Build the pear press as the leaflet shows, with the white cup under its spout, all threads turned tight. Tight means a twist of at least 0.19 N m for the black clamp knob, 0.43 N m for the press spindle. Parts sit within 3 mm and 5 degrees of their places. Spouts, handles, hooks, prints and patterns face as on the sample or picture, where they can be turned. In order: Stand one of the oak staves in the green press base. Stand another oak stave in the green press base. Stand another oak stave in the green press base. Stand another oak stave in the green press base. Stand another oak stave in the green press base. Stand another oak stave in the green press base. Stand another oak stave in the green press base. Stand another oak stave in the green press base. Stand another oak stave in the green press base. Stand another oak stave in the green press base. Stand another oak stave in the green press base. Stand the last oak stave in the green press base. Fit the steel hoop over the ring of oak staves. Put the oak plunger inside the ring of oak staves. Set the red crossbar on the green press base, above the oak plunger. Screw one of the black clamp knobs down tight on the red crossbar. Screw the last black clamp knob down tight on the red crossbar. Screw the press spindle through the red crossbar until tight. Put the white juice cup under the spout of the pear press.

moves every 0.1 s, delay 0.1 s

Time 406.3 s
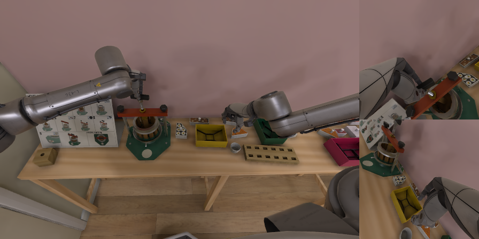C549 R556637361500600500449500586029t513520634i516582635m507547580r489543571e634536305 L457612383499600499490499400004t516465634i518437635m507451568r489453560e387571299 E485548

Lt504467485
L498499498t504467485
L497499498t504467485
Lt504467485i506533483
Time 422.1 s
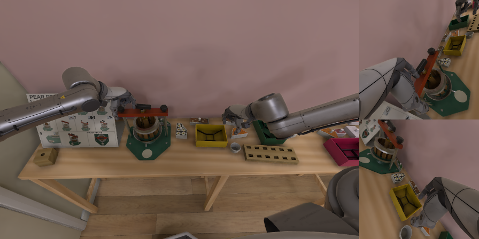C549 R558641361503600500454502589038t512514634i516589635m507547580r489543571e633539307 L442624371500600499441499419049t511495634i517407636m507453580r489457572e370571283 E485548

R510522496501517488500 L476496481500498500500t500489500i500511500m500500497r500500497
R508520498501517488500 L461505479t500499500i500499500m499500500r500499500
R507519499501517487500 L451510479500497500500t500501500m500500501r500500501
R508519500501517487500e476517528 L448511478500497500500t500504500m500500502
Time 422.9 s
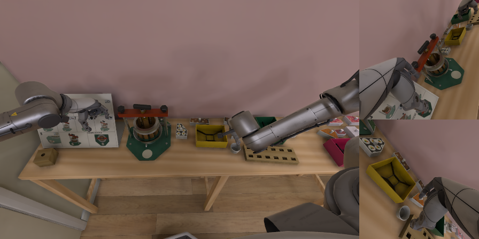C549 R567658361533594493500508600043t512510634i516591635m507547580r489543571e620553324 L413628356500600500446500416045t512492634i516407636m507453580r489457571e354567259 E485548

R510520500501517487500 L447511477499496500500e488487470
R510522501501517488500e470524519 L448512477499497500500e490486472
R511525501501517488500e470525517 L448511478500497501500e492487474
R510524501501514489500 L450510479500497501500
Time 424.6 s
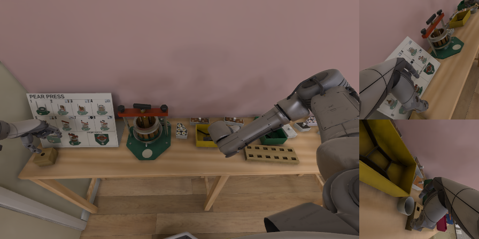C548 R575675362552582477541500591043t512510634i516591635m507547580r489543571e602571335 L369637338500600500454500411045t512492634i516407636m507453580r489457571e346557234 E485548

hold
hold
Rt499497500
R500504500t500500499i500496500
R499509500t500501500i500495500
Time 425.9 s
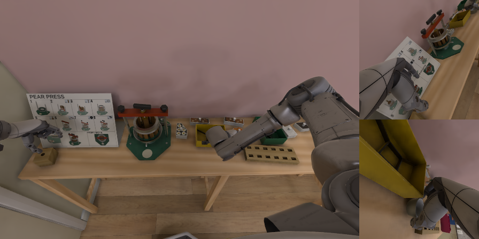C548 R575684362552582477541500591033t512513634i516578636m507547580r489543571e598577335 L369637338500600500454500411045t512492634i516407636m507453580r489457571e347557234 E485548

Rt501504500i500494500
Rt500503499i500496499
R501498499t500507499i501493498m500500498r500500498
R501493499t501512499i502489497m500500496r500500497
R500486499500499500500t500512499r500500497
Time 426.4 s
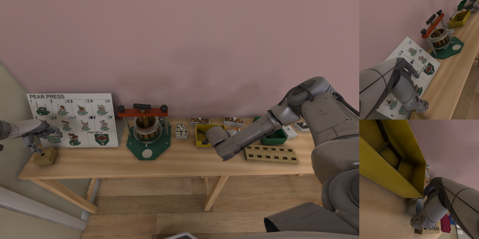C548 R575683362552582477541500591031t513514634i516576635m507547580r489544571e598577335 L369637338500600500454500411045t512492634i516407636m507453580r489457571e346557234 E485548

R495475497500496500500t501513499i501489498m500500497r500500497
R488467495500492500500t501513499m500500497r500500497
R474469489500488500500t501513499m500500497r500500497e493485507
R461477484500486499500t501512499m500500497r500501497e484493510
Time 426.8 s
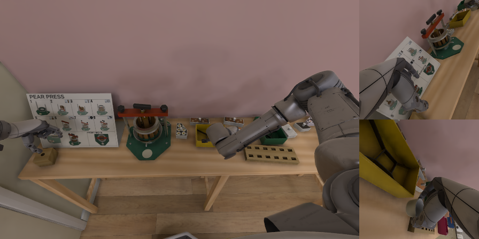C548 R571673361554582481533500594030t513515634i517575635m507547574r489544566e600570336 L369637338500600500454500411045t512492634i516407636m507453580r489457571e346557234 E485548

R451488481500483499500t500512499m500500497r500501497e473505512
R449495481500481500500t500512499m500500497r500501497e471510511
R451499481500481500500t500512499m500500497r500501497e467511511
R455500481500481500500t500512499m500501497e468511509
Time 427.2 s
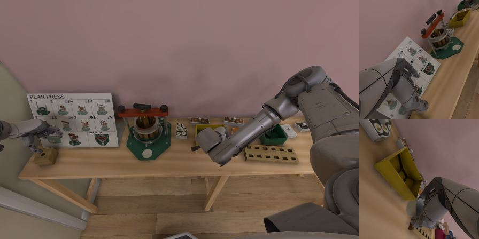C548 R552668355557582495509499600029t513516634i516575635m507547570r489545562e589572340 L369637338500600500454500411045t512492634i516407636m507453580r489457571e347557234 E485548

R457500482499481500500t500512499r500501499e469509508
R458500482499480500500t500512498i501488497m500501499r500501499e470508507
R459501485500480501500t500512498e469506506
R459501487500480501500t500512499e469505505
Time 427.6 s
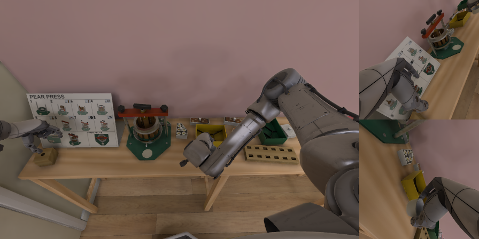C548 R534668348557582511481500598030t513516634i516575635m507548568r489546560e576576343 L369637338500600500454500411045t512492634i516407636m507453580r489457571e347557234 E485548

R459501489500481501500t501512499e470503505
R460502490500481500500t501512499i502489498e470503504
R461502492500480500500t501512499e471501503
R460503493499480500500t500512499e472498503
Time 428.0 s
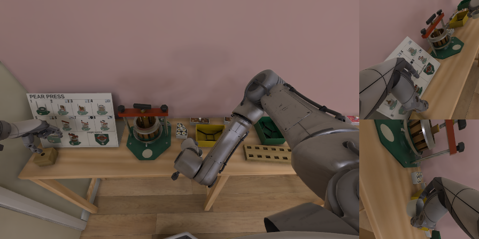C548 R519669345552582525458499591030t513515634i516575635m507548568r489546560e567577345 L369637338500600500454500411045t512492634i516407636m507453580r489457571e347557234 E485548

R459504495499480501500t500512499e472497502
R458504497500480501500t500512499e472496502
R458504499500481501500t500512498e476497501
R457505501500481501500t500512498e485506498
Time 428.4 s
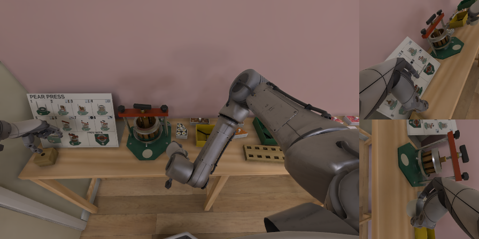C548 R499671344542581540432500573030t513515634i517575635m507548568r489546560e552577346 L369637338500600500454500411045t512492634i516407636m507453580r489457571e347557234 E485548

R454505502500480501500t500512498e485506497
R452506503500480501500t500512499e479502498
R449506504500481501500t500512499e472497498
R448506504499482501500t500511499e471497497
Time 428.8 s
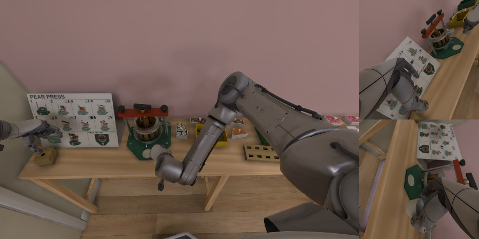C548 R478674346530581550415500552030t513516634i517575635m507548568r489546560e543578344 L369637338500600500454500411045t512492634i516407636m507453580r489457571e347557234 E485548

R453506503499485501500t500512499e472500495
R462506503500489501500t501512499e478502495
R476507501500493501500t501512499
R489507501499496501500t501512499
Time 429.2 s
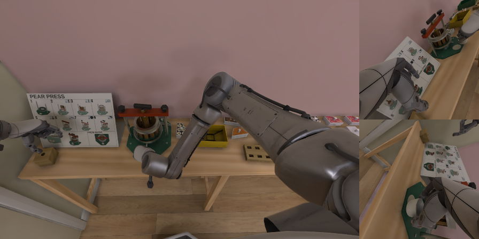C548 R460677347521581554406500535030t513516634i517575635m507548568r489546560e534578342 L370637338500600500454500411045t512492634i516407636m507453580r489457571e347557234 E485548

R498505500499498501500t501512499
R501503500500499501500t501512499
R501501500t501512499
Rt501512499
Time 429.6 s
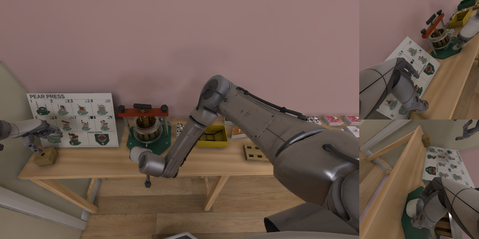C548 R458679347518582554405500532030t513516634i517575635m507548568r489546560e533580342 L370637338500600500454500411045t512492634i516407636m507453580r489457571e347557234 E485548

Rt501512499
Rt501512498
Rt501512498
R501499504499500501500t501512499
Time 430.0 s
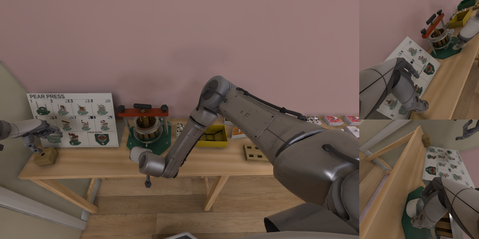C548 R458679347518582554405500532030t513516634i517575635m507548568r489546560e534580342 L370637338500600500454500411045t512492634i516407636m507453580r489457571e347557234 E485548

R500500510498500501500t501511499
R499501516497500501500t501511499
R498501517496500501500t501512499e501495502
R498503514t501512499
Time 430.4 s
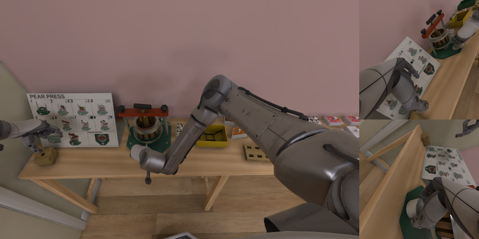C548 R457680352518584552405500532030t513516634i517575635m507548568r489546560e535579343 L370637338500600500454500411045t512492634i516407636m507453580r489457571e347557234 E485548

R499505509t501512499
Rt501512499
Rt501512499
hold
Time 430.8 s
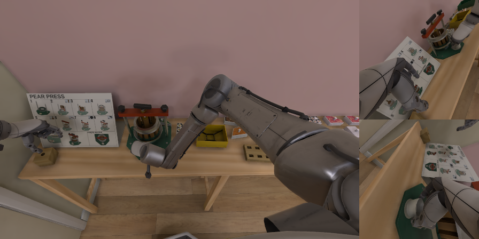C548 R457682355517585550405500532030t513516634i517575635m507548568r489546560e535579342 L370637338500600500454500411045t512492634i516407636m507453580r489457571e347557234 E485548

hold
Rt500506500i500494499
R501499499t500500499i500499500
Rt500499500i500501500
hold
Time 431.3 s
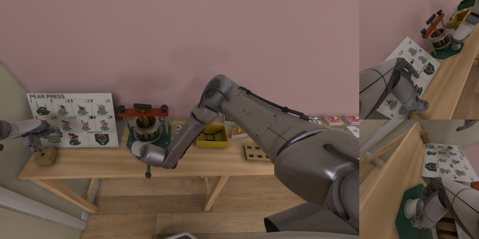C548 R457682355517585550405500532032t513514634i516576636m507548568r489546560e535579342 L370637338500600500454500411045t512492634i516407636m507453580r489457571e347557234 E485548

Ri500501500
Rt500499500i500501500
Rt499496500i500505500m500500501r500500501
R501498498t499493500i500512500m500499506r500498505
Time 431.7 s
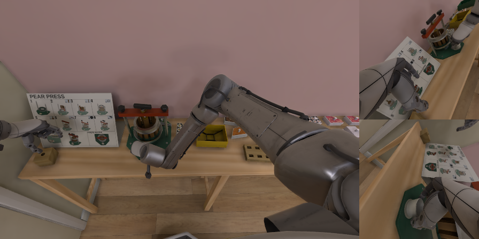C548 R457682355517585550405500532033t512513634i517577636m507548568r489546560e535579342 L370637338500600500454500411045t512492634i516407636m507453580r489457571e347557234 E485548

R501496495t499492500i500514500m500498508r500497507
R500492491i500511500m500499508r500497507
R499486485t500499500m499500506r500499506
R498482480
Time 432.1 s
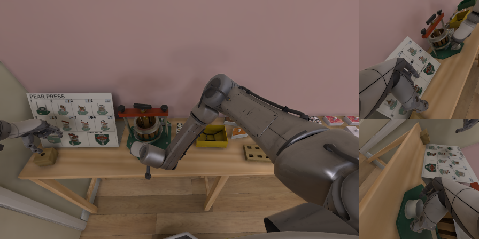C548 R457680353517585550405500532048t511505634i516592636m507546576r489543567e535579343 L370637338500600500454500411045t512492634i516407636m507453580r489457571e347557234 E485548

R499481479t501503500e493487502
R503482480m500500501r500500501
R510478479
R516474476499500500500t500501500
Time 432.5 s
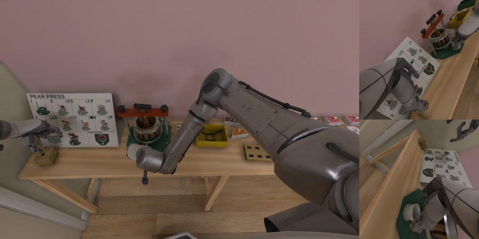C548 R456673346517585551405500532047t511507634i516594636m506547579r489543571e533574344 L370637338500600500454500411045t512492634i516407636m507453580r489457571e347557234 E485548

R520471477e508481506
R520474479
R515481485
R509489490
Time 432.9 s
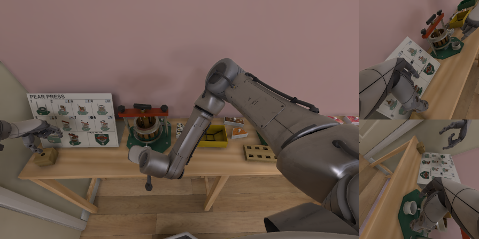C548 R463662336516585550405500532046t512508634i516594636m506547580r489543571e538567346 L370637338500600500454500411045t512492634i516407636m507453580r489457571e347557234 E485548

R505495496 L501499499
R503497498
hold
R502499499
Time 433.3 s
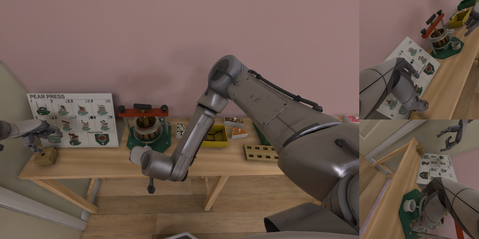C548 R465660334517585550405500532046t512508634i516594636m506547580r489543571e538566346 L370637338500600500454500411045t512492634i516407636m507453580r489457571e347557234 E485548

hold
hold
hold
hold
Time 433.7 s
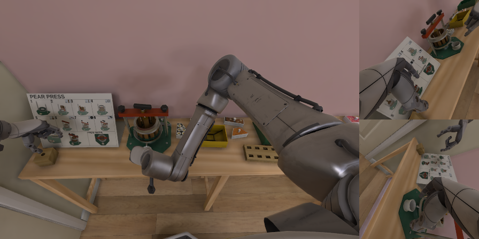C548 R465660334517585550405500532046t512508634i516594636m506547580r489543571e538567346 L370637338500600500454500411045t512492634i516407636m507453580r489457571e347557234 E485548

hold
hold
hold
hold
